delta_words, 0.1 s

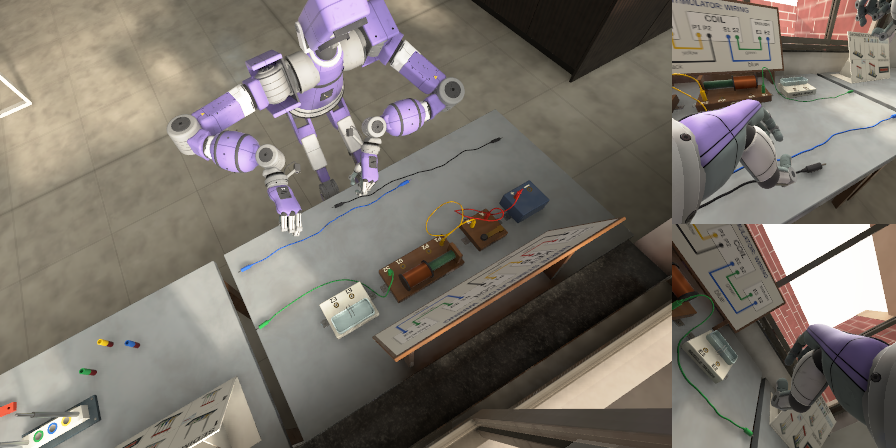R -237 916 447, -13 77 -63, 55 -47 -69, 13, tips 17 27 107, 17 67 108, 6 43 74, -10 40 66. L -64 1083 688, -54 79 -27, -36 7 93, 13, tips 17 -27 106, 17 -67 108, 6 -43 74, -10 -40 66. Base. Camera 1158, -10 88 45, 99 12 0

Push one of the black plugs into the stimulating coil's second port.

R right 0 close 1t500500500i500499500m500500500r500500500 L left 4 down 13 tipaway 1 tipleft 5t500500500i500499500m500500499r500500500 B500500500
